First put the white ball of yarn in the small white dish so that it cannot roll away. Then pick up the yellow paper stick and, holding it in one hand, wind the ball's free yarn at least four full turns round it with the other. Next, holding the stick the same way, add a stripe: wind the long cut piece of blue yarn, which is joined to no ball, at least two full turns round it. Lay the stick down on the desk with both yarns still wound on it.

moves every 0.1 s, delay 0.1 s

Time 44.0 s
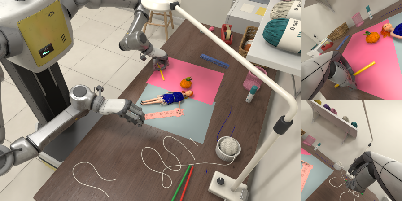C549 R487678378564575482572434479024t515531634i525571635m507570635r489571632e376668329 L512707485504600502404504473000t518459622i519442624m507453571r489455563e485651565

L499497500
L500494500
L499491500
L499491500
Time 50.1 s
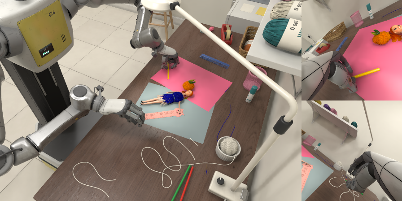C549 R487678378564575482572434479024t515531634i525571635m507570635r489571632e376667329 L524707487500600500403500477004t517464623i518434624m507453580r489457571e485645569

L494499499
L491499498
L489499497
L487499496
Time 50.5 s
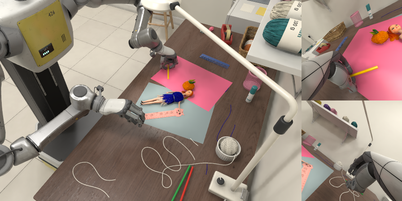C549 R487678378564575482572434479024t515531634i525571635m507570635r489571632e376667329 L521707487500600500403500477004t517464623i518434624m507453580r489457571e485645569

L487499496
L487499496
L487499496
L488500497
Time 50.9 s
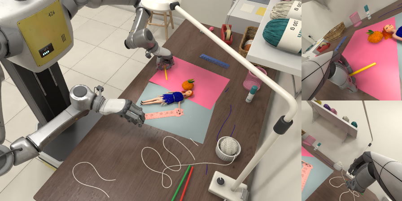C549 R487678378564575482572434479024t515531634i525571635m507570635r489571632e376667329 L516707485500600500403500477004t517464623i518433624m507453580r489457571e485647568

L490500497
L493499498
L495499499
hold
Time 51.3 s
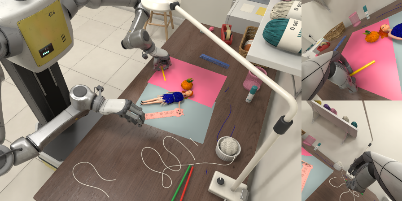C549 R487678378564575482572434479024t515531634i525571635m507570635r489571632e376667329 L513707484500600500403500477004t517464623i518434623m507453580r489457571e485649567

L498499500
hold
hold
R504500511500496500500 L500499500500501500500
R509500524500492501500 L502498501500503500500
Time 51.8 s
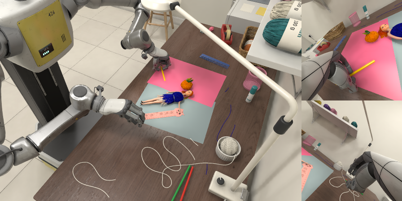C549 R488678378564575482572434479024t515531634i525571635m507570635r489571632e376667329 L512707484500600500403500477004t517464623i518434623m507453580r489457571e485650567

R514501535500489502500e522500506 L504498502500504500500
R518502541500486502500e527498508 L504498502500504500500
R519501544500485501500e528498509 L503499501500503500500
R519501545501485501500e529498511 L501499500500502500500
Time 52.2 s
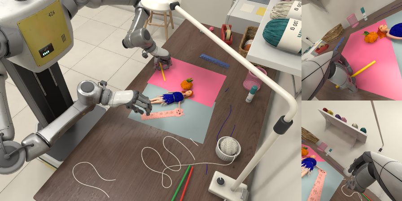C549 R494679394564576493576435493024t515531634i525571635m507570635r489571632e385668332 L514706484499600500402500482004t517464623i518434623m507453580r489457571e485648568

R519501545501485502500e529497512 L500498500500501500500
R519501545500484502500e529495512
R519501544500484502500e530494514
R519502544501485502500e530493515
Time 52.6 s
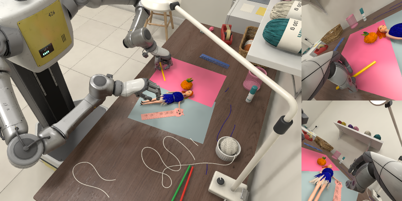C549 R502680412563578505577437508024t515531634i525571635m507570635r489571632e397666337 L515706484499600500401499484004t517464623i518434623m507453580r489457571e484647569

R519501545501485501500e531492517 L499499500
R519501545500485501500
R519505543500485502500
R519510542501486502500
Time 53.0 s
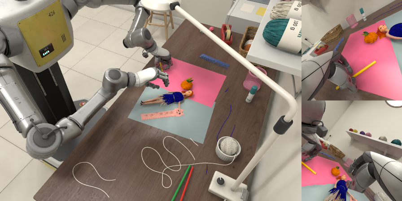C549 R511682434557580520575440527024t515531634i525571635m507570635r489571632e411663344 L515706484499600500401499484004t517464623i518434623m507453580r489457571e484647569

R518517540501488501500e523505527
R517523537500490500500e520510529
R514527532500492500500
R511527525500494501500
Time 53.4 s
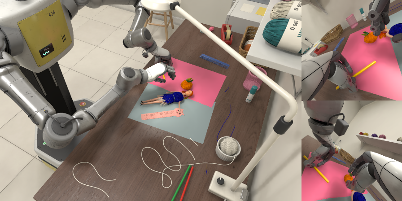C549 R519690452551581529571441539024t515531634i525571635m507570635r489571632e421664356 L515706484499600500401499484004t517464623i518434623m507453580r489457571e484647569

R506523515
R502519506501499500500
R499511501
hold
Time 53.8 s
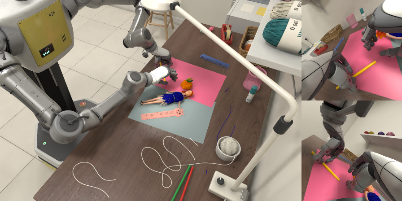C549 R521700457549581531569442542024t515531634i525571635m507570635r489571632e422671364 L515706484499600500401499484004t517464623i518434623m507453580r489457571e485647569

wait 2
R499500500
R499501500
R499502500
R499502499
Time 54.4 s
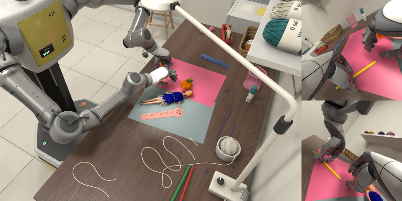C549 R521701458549581532569441542024t515531634i525571635m507570635r489571632e422673365 L515706484499600500401499484004t517464623i518434623m507453580r489457571e484647569

R499502499
R499502499
R499503500
hold
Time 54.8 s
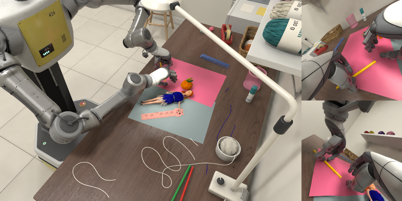C549 R521702458549581532569441542022t516532634i525571635m507570635r489571632e421674365 L515706484499600500401499484004t517464623i518434623m507453580r489457571e485647569

R499502500t499497501
R499502500t499495501
hold
Rt499493502
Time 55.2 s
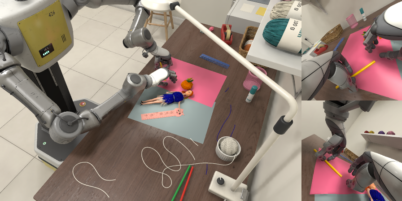C549 R521702457549581532569441542020t516534634i525571635m507570635r489571632e421674365 L514706484499600500401499484004t517464623i518434623m507453580r489457571e484647569

hold
Rt498492502
Rt498491502
Rt498490502 Lt501496499i500503500
R499503500 Lt501494499i500505500
Rt498489502 Lt501494500
Rt498488502 Lt501496500i501505500
Rt498487502 Lt501496500i501505500
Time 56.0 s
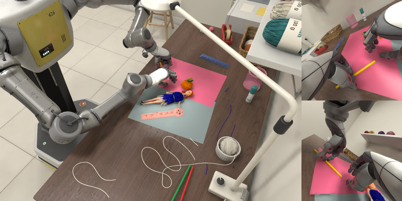C549 R521702457549581532569441542020t516534634i525571635m507570635r489571632e421674365 L514706484499600500401499484000t518459622i519438624m507453580r489457571e484647569

Lt501496500i501505500
Rt498486502 Li500505500
Rt497485502 Lt500498499i500502498
Lt500497498i500504497m500500497r500500497
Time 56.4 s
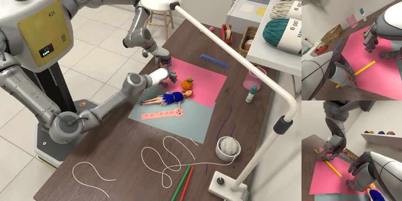C549 R521702457549581532569441542020t516534634i525571635m507570635r489571632e421674365 L514706484499600500401499484000t518457623i519440625m507453580r489457571e485647569

Rt497484502 Lt500496498i501504497
R499504500 Lt500496499i501504499m500500496r500500497
Rt497483501 Li501504499m500500497r500500497
R499503500 Lm500500497r500500497
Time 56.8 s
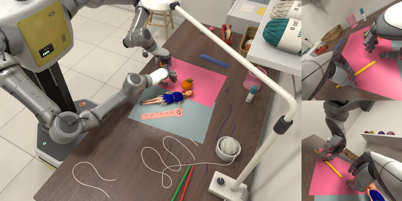C549 R521702458549581532569441542021t516534634i525571635m507570635r489571632e421674365 L515706484499600500401499484000t519455622i520442624m507453576r489457568e485647569

Rt497482502 Lt500497499m500500497r500499497
Rt497482502 Lt500497499m500500497
Rt497482502 Lt500497499m500499498r500499498
L499501501t500497499r500499499
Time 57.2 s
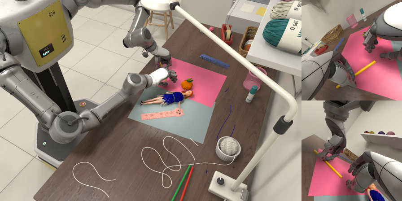C549 R521702458549581532569441542022t516532633i525571635m507570635r489571632e421674366 L515706484499600500401499484000t519455622i520442624m507453573r489456565e485647569

Rt497481502 L498501503t500497499
Rt497481503 L498500505t500497499
L498500505
Rt497481503 L498501505
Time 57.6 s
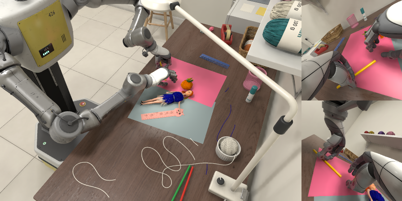C549 R521702458550581532569441542022t516532633i525571635m507570635r489571632e421674366 L514706486500600500401500484000t519455622i520442624m507452572r489455564e484646570

Rt497480502 L498500506
L498500506e498494505
R499504499 L498500506
R499503499t496479502 L498500506
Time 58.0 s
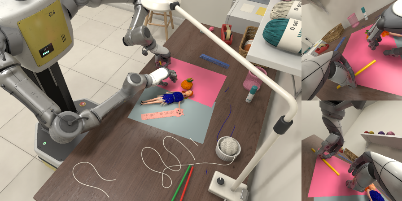C549 R521702458549581532569441542022t515532634i525571635m507570635r489571632e421674366 L514706488499600500401500484000t519455622i520442624m507452572r489455564e483645572

L498500506
L498500505
L498500505
Rt497480501 L499500506
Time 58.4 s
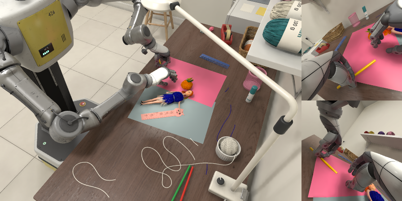C549 R521701458549581532569441542023t515531635i525571635m507570635r489571632e421674366 L513706491499600500401499484000t519455621i520442624m507452572r489455564e482643574

R498503499499500500500 L499500506
L498500506
L498500506
L498500505
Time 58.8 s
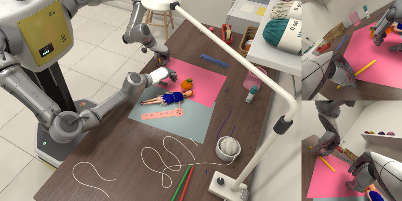C549 R521701458550581531569441542024t515530635i525571635m507570635r489571632e421674366 L513706493499600500401499484000t519455621i520442624m507452572r489455564e480641576

Rt497482501 L499500504
R499504498 L499500502
hold
R499504498500500500500t497483501
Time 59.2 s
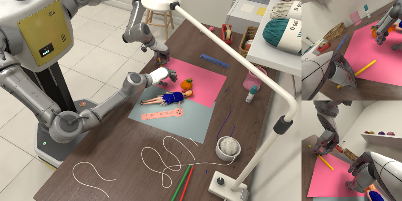C549 R521701458550581532569441542025t515530634i525571635m507570635r489571632e421674366 L513706495499600500401499484000t519455621i520442624m507452572r489455564e479640578

hold
hold
Rt497484501
hold
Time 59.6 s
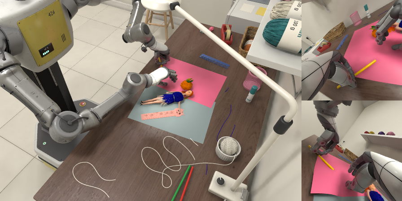C549 R521701458550581532569441542024t515530634i525571635m507570635r489571632e421674366 L513706495499600500401499484000t519455621i520442624m507452572r489455564e479640578

hold
R499503499
Rt497485501
hold
Rt498486502
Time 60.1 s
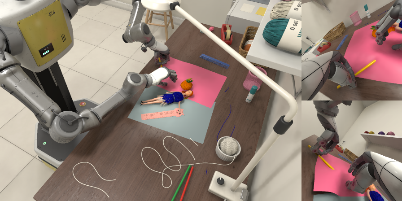C549 R521702458550581532569441542025t515530634i525571635m507570635r489571632e421674366 L513706495499600500401499484000t519455621i520442624m507452572r489455564e479640578

hold
Rt498487502
hold
Rt498487502
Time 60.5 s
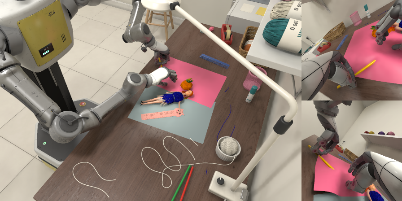C549 R521702458549581532569441542024t515530634i525571635m507570635r489571632e421674366 L513706495499600500401499484000t519455621i520442624m507452572r489455564e479640578

hold
Rt498488502 Lt500501500i500500499m500500501r500500501
Lt498509501i498493500m500500502r500501504
Lt498514501i498487500m500503505r500502507
Lt498514500i498487500m500502505r500501506
Lt499508500i499492500m500501504
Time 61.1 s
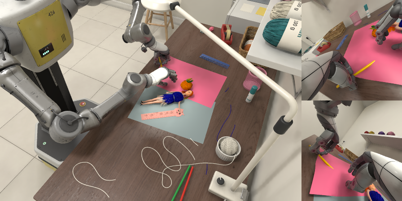C549 R521701458549581532569441542024t515530634i525571635m507570635r489571632e421674365 L513706495499600500401499484001t518462622i519436623m507453574r489456568e479640578

Rt498488501 Lm500499504
Lt500501500
Rt498489501
R499503499t498489502
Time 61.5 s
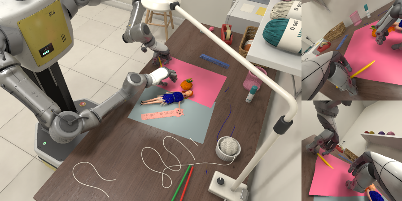C549 R521702458549581532569441542024t515530634i525571635m507570635r489571632e421674365 L513706495499600500401499484013t516470622i518428623m507454580r489456571e479640578

hold
hold
hold
L499498500
Rt498489501 L499496500
